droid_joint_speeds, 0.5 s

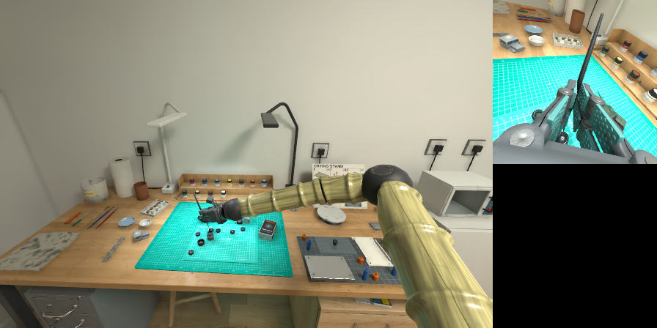R joints 103 30 60 99 -148 -21 76, 904 57 87, 64 57 -51, 67 -74 1, 7. Torso joints 520. Base. Camera 142 -16 646, 91 -15 -38, -16 -99 0

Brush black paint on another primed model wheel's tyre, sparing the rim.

[0.00, 0.00, 0.00, 0.00, 0.01, 0.00, 0.00, 1.00, 0.000, 0.000, 0.000, 0.000]
